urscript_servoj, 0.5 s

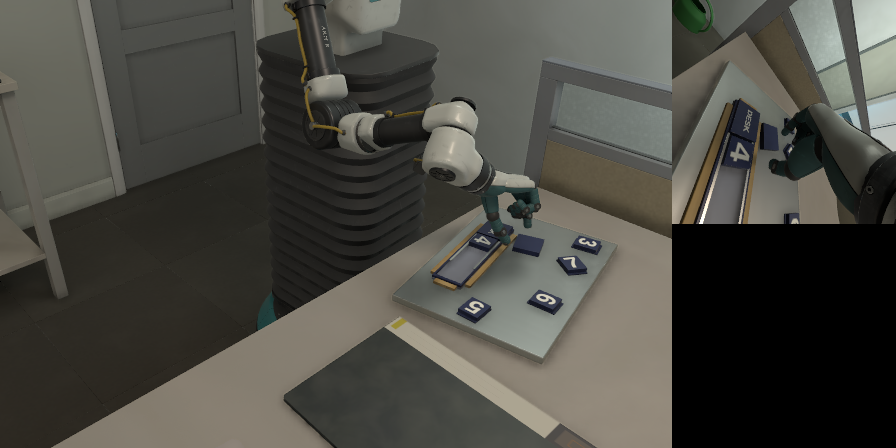R joints 25 13 90 56 -83 -82, 559 -179 812, 39 12 -91, 13 97 19, 28, tips 15 17 125, 15 76 126, 7 44 74, -10 40 66, -22 39 59. Torso joints 327. Base. Camera 1008 -1117 1419, -59 62 -52, 72 69 0
servoj([0.4415, 0.2209, 1.5676, 0.9816, -1.4440, -1.4330])
rq_move(182)
set_thumb([0.015, 0.017, 0.125])
set_index([0.015, 0.076, 0.126])
set_middle([0.007, 0.044, 0.074])
set_ring([-0.010, 0.040, 0.066])
set_little([-0.022, 0.039, 0.059])
set_torso([0.327])
set_base([0.000, 0.000, 0.0000])

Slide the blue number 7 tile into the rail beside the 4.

servoj([0.5880, 0.0002, 1.3782, 0.4875, -1.2914, -1.1816])
set_thumb([0.016, 0.017, 0.125])
set_middle([0.007, 0.043, 0.074])
set_ring([-0.010, 0.040, 0.065])
set_little([-0.021, 0.039, 0.059])
set_base([0.000, 0.000, 0.0001])
